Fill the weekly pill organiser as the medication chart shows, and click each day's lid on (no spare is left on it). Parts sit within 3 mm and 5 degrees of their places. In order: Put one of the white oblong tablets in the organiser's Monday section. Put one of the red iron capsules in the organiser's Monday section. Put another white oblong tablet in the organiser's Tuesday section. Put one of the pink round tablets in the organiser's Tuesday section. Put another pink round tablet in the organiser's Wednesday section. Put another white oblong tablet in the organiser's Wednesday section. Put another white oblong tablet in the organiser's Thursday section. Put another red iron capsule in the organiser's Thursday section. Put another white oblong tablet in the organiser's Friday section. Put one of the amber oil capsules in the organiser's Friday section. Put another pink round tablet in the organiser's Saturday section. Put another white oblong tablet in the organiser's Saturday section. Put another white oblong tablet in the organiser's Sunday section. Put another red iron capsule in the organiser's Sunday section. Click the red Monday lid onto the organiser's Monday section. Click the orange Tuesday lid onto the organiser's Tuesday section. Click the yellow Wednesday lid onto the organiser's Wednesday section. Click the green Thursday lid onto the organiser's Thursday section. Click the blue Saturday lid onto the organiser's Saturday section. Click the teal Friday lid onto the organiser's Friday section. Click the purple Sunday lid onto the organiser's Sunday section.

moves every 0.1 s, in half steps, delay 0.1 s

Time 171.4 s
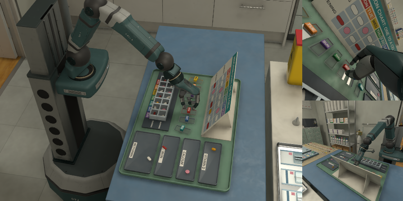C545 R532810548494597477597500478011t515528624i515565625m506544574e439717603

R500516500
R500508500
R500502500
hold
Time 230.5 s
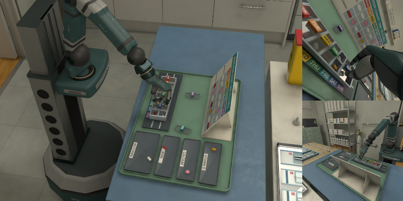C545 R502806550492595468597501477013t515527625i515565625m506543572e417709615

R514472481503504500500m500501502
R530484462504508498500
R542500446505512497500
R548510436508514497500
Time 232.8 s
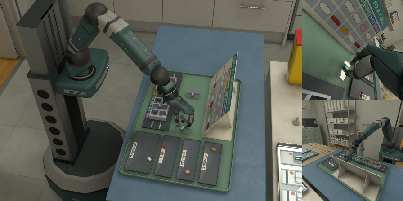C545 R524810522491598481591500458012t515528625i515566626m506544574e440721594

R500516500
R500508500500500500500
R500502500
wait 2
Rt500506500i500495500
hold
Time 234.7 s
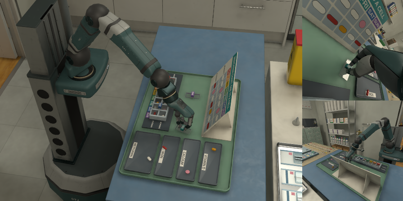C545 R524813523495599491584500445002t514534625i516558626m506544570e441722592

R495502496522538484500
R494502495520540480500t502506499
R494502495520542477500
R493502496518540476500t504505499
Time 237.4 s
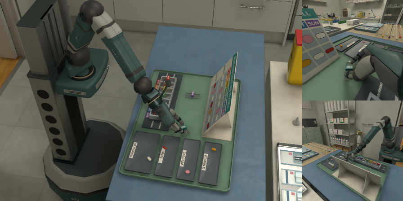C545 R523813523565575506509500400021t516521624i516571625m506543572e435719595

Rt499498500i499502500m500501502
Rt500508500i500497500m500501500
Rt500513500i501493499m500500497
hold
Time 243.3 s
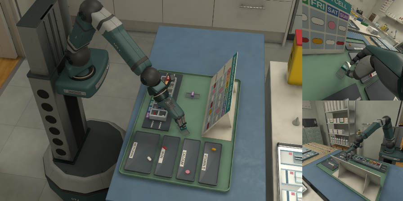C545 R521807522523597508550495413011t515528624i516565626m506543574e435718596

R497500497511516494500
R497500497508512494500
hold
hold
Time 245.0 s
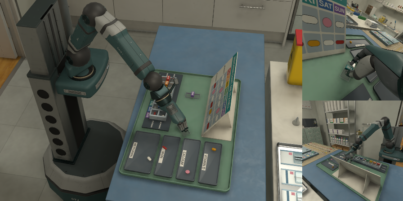C545 R524813522528595513542500409011t515528624i516565626m506543574e438720593

hold
Rt500505500i500494500
hold
Ri500494500
Rt500504500i501493500
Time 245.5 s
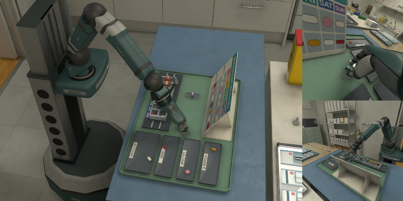C545 R524813523528595513542500409005t515532624i516561626m506543574e438720593

Rt500504500i501494500
Rt499500500
R500502500t500504499i500495498m500500499
Rm501500497
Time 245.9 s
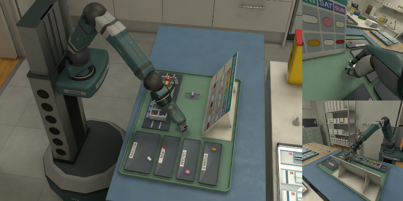C545 R524813522528595513542500409003t515532625i516558627m506543574e438720593

R499502502503504497500
R497504500505510491500m500500497
R496504499506518484500m500500497
R496504499507522480500
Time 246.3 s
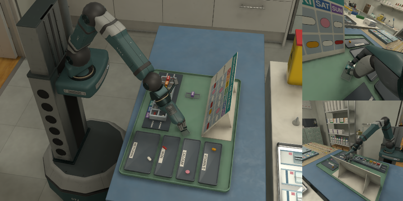C545 R524813523532594513537500407002t515533624i516558626m506543571e438720593

R494506500508524475500
R494506500508526473500
R494506500505524473500
R496506499504518474500
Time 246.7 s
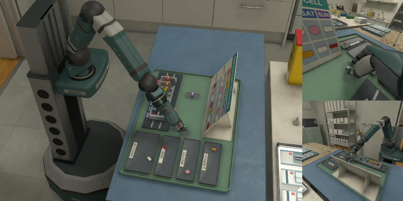C545 R524813523553584510519500402002t514534624i516558626m506543569e436719594

R497508500503516479500
R497508500503512481500
R497506500502508486500
R498506499501504493500
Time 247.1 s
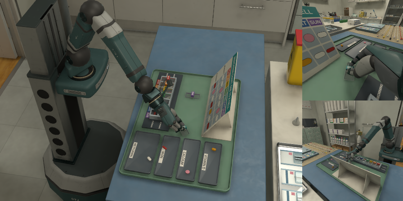C545 R524813523564577507510500401002t515534624i516558626m506543569e435719595

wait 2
Rt501501499i501497499
Rt499500500i500501500
Rt500498500i500502500
Rt500495501i499504500
Rt500488500i499512499m500500501
Rt500484500i499515499m500500502
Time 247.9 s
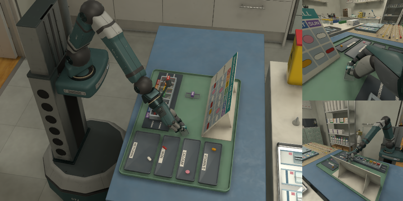C545 R524813523565575506509500400004t515533624i516560626m506543569e435719594

R501502498t499484500i499515499
Rt499487500i499511499m500500502
Rm500500503
Rt499503500i500501500
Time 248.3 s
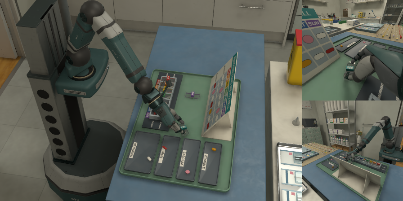C545 R524813523565575506509500400026t516518624i515575625m506543571e436719594

Rt500511499i501494500m500500501
Rt500515499i501490500m500500497
hold
Rm500500497
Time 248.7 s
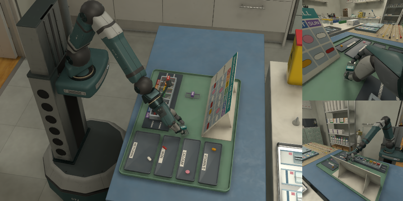C545 R524813523565575506509500400019t516524624i515572624m506543573e436719594

R500492500499498502500i500497500m500500497
R500478500496496505500t499500500i500499500m500500497
R500474500491490508500t499493501i499503501m500500502
R502480501485484514500
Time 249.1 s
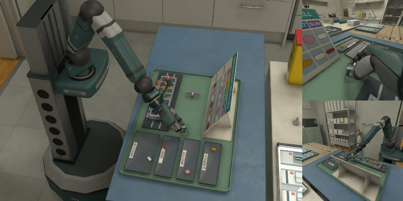C545 R524811523564577506511499401010t516530623i516567624m507543568e435718595

R503490503481478518500
R505494504476474522500m500500502
R503496505473470525500m500500502
R503496505471468528500m500500502
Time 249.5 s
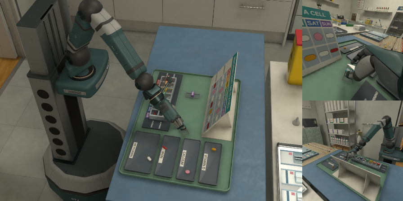C545 R524809523551586503529486405018t515524624i515570625m507543572e434717597

R503496505469466529500m500500502
R505496507468464528500m500501502
R505496507468464528500
R503496508468464528500
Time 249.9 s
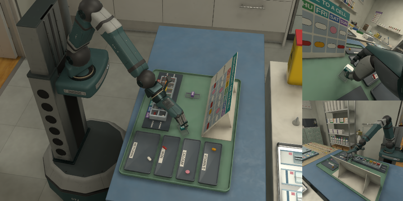C545 R524808524532594492555475421019t515523624i515570625m507543574e434717597

R503496508469466529500
R503498508468466528500
R503498508468464528500
R503500508468464528500
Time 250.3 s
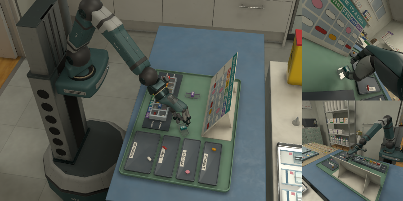C545 R524808525518596479576472441019t515523624i515570625m507544574e434717598

R503498508469466526500
R502500507469466526500
R501500508471466525500
R501500508472468523500
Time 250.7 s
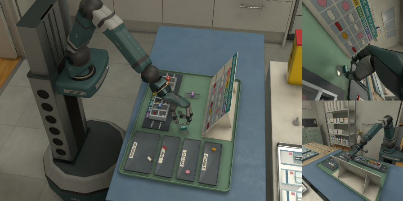C545 R524808525507591460593479469019t515523624i515570625m507544574e434717599

R499500507474472520500
R500502506477476517500
R500502506480478517500
R500500503483482514500
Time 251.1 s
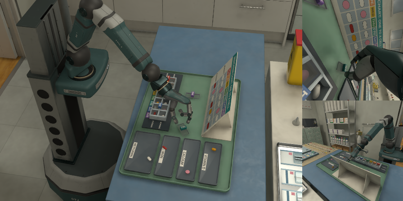C545 R523807526504582442599491495019t515523624i515570625m507544574e434716601

R500500503485486511500
R500500503488488508500
R499500502492492506500
hold
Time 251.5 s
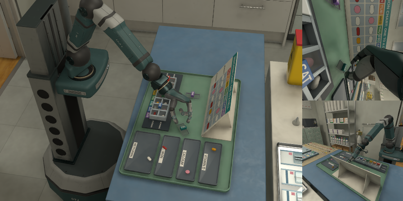C545 R523807527504576435600499506019t515523624i515570625m507544574e434716601

R500500500
R500500500500500500500
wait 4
R505508494502502501500
R509516487503502500500
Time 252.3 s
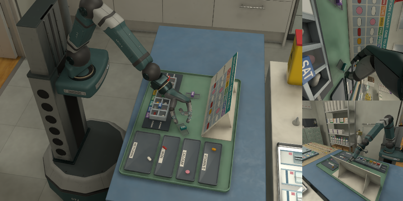C545 R523807527504575434600500506019t515523624i515570625m507544574e435716600

R509522484503504500500
R506520487
R504518493
R503514497
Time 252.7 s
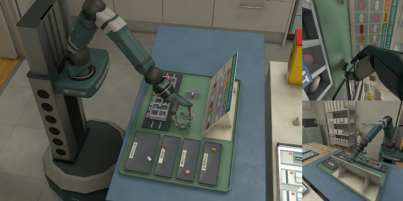C545 R525811524503576436600500505019t515523624i515570625m507544574e438718598

R500508500
hold
hold
R500500500t500504500i500495500
hold
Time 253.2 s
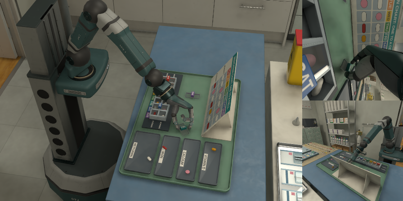C545 R525813524503576435600500505019t515523624i515570625m507544574e438719597

Rt500504500i500495500
Rt500504500i500495500
Rt500502500i500497499
Rt500505499i501493498m500500497
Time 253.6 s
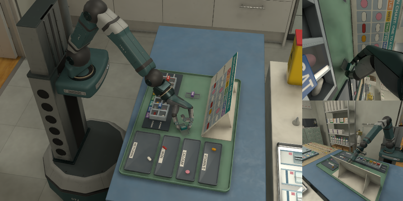C545 R525813524503576435600500505014t515526624i515566626m507544574e438719597

R500500500503502500500t501506498i502492497
R501500498508506499500t501508498m500500497
R501498498516510500500m500500497
R501498496521516500500i500493499m500500497
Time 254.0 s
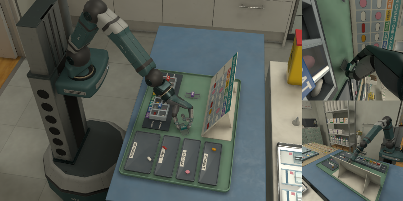C545 R525813524502578437600500503013t515527624i516565625m507544572e439719597

R501498496527520500500m500500497
R502498494531526498500m500500497
R502498494532530496500
R501498493532532494500m500500497
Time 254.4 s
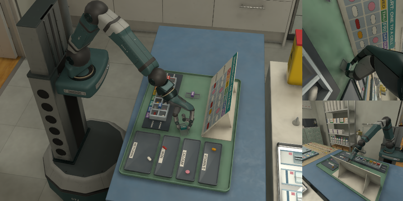C545 R525813523494588453599500488013t515527624i515565625m507544568e440720595

R500498494531536492500
R500500494529536491500m500500497
R498500493528538490500t501506499i501494499
R498500493526540485500t501504499i501496499
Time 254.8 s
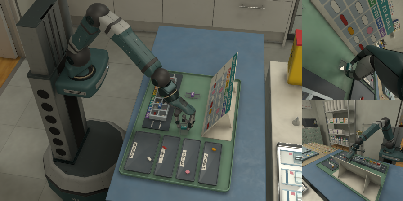C545 R525813523491597477593500463013t515527624i515565625m507544565e441722593

R497500495524540484500i501497499m499500501
R497500495524540484500m499500503
R497500495523540483500
R495500496520540480500
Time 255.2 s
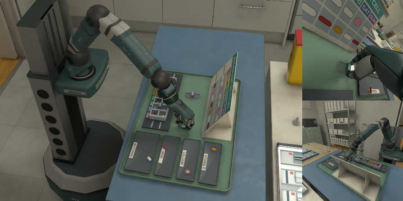C545 R525813523498600497578500438012t515527624i516565625m506544565e441722592

R495502496518538479500
R495502496517538478500t500501500i500498500m500500501
R494502498517538475500
R493502499515538473500
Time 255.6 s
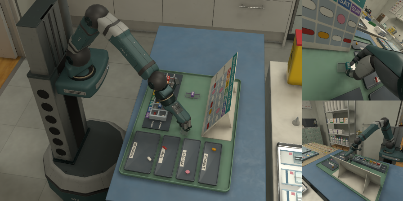C545 R525813522517598510554500416009t516530623i516562625m506544567e439721592

R493502499514536472500t500501500i500498500m500500501
R493502499512534471500
R493504499511530472500
R493504499508526473500t500502500i500498499
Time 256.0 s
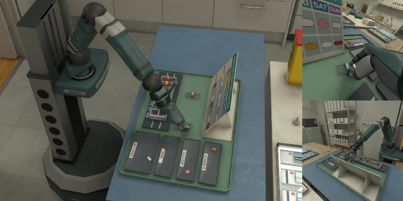C545 R525813523537592513533500406008t515530623i516561625m506544568e437720593

R494504500507524474500
R494504500505520476500
R497502500504516480500t500502500i500499500
R497502500503512481500t500501500
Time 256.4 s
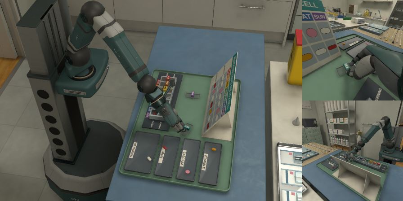C545 R524813522556582509516500401006t515531624i516560624m506544568e436719594

R497502500502510486500
R497502500501506490500
R499500502500502497500
Rt500501500
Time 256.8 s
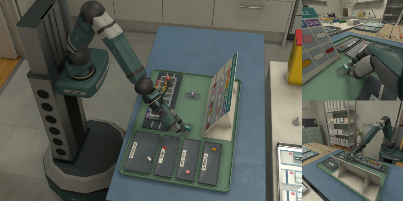C545 R524813522566575506509500400004t516532624i516559624m506544568e436719594

R500500500i500499500
Rt500502500i500498500m500500499
Rt499502501i499499501m500500506
Rt500491501i499510501m500500503
R502492501496496505500t500489501i499515501m500500503
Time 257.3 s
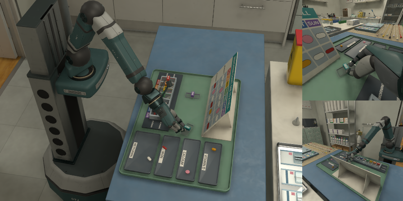C545 R524813522565575506509500400002t515534624i516558625m506543570e436719594

R502486501491490508500t500490500i499517500m500500502
R502486501485484514500i500509500m500500502
R503490503483480517500i500501500m500500502
R503494503477476520500i500497500m500500502
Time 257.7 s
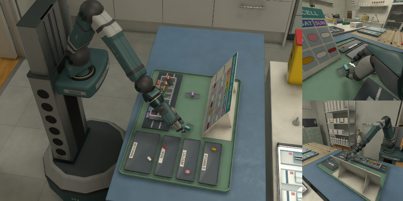C545 R524811523558582505520492402021t515523624i515574625m506543573e435718595

R503494503475472523500
R503492505472470526500m500500501
R505492507471466528500
R505494507469466529500
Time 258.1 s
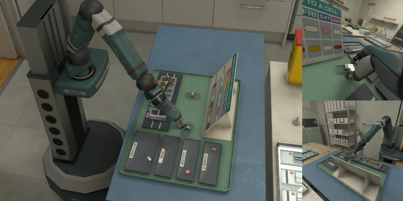C545 R524810523543590499540480410020t515523624i515572625m506543574e435718596

R505496507468466528500
R505496507468466528500
R503496508468464528500
R503496508468466528500
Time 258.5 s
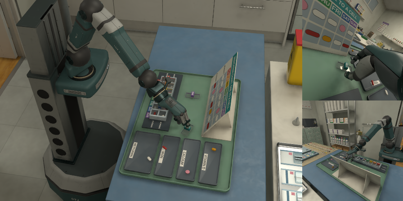C545 R524809524526596486566472430020t515523624i515571625m506543574e435718597

R502496507468466528500
R502496507468466528500
R502496510468466528500
R502496510469466526500
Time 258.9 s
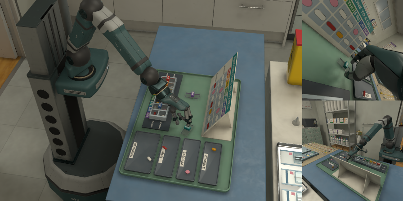C545 R524809525512594468586474456020t515523624i515571625m506543574e435717598

R502498510469466526500
R502498507471468525500
R500498506473472522500
R500498506476474519500
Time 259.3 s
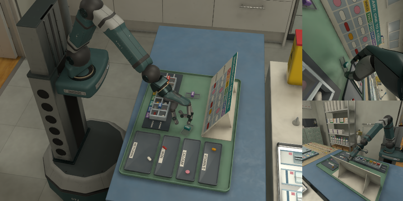C545 R524808526505587450597485483020t515523624i515571625m506543574e435717599

R500500506478478516500
R500500506483480514500
R499500504484484512500
R500500503486486509500
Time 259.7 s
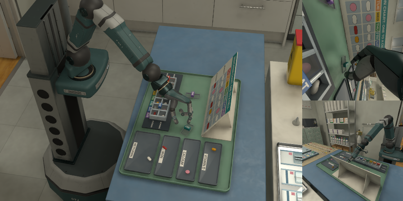C545 R524807526504579438600495500020t515523624i515571625m506543574e435716600

R500500503491490508500
R500500500495494506500
hold
R500500500
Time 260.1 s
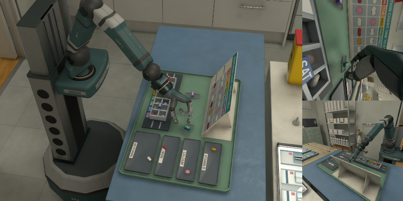C545 R524807526505575434600500507020t515523624i515571625m506543574e435716601

hold
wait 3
R501498498507506498500
R504498495514512496500
R505496491521516494500
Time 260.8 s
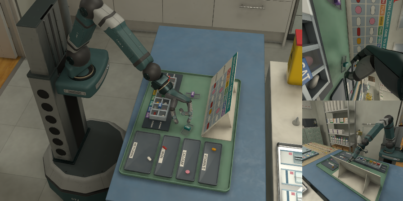C545 R524807526503578437600498503020t515523624i515571625m506543574e435716600

R506496490527522494500
R508496488531526492500
R508496488533530492500
R509496487533532492500
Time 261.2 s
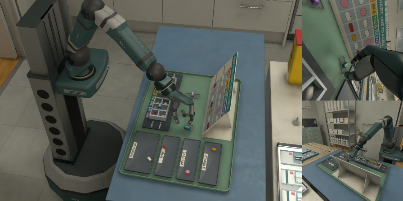C545 R525807525498588453599495487020t515523624i515571625m506543574e436718599

R509496487533534492500
R508496488529532494500
R506496490525528495500
R505498491521524494500
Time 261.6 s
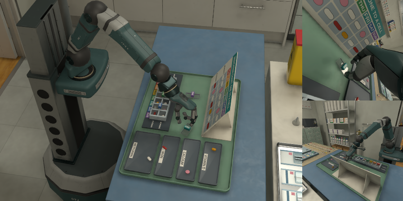C545 R527806523494597475593496463020t515523624i515571625m506543574e439720595

R504500493517520496500
R502498494515516498500
R502498494511514499500
R501500496507508498500
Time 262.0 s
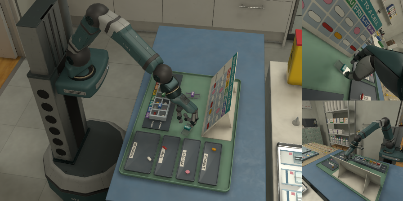C545 R528806522494599490586500448020t515523624i515571625m506543574e441722593

hold
hold
hold
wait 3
R503510503499498502500
